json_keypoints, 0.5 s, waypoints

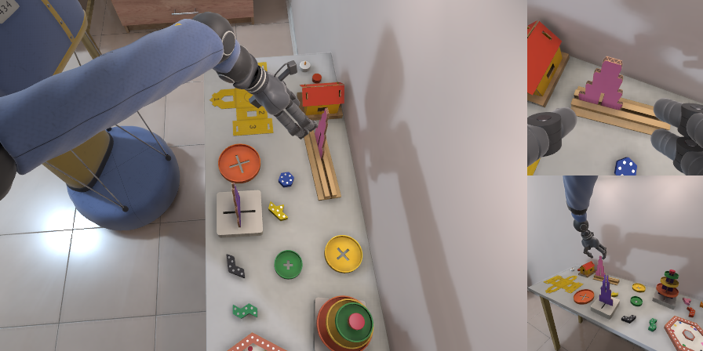R 880 -60 242, 55 21 -81, 53 -84 14, 68, tips 0 -46 176, 15 44 178, -15 45 178. Base. Camera 930 -604 1038, -11 40 -91, 97 24 -2
{"arm": {"points": [814.2, -85.3, 338.8, 856.6, -23.2, 235.3, 903.1, -97.4, 247.7], "thumb": [0.0, -46.5, 176.2], "index": [15.2, 44.0, 177.8], "middle": [-15.2, 44.9, 177.8]}, "base": [0.0, 0.0, 0.000]}

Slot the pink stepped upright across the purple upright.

{"arm": {"points": [846.5, -54.9, 304.5, 889.2, 7.9, 201.6, 936.1, -66.2, 213.9], "thumb": [0.0, -47.1, 176.2], "index": [15.2, 43.8, 177.9], "middle": [-15.2, 45.0, 177.7]}, "base": [0.0, 0.2, 0.000]}
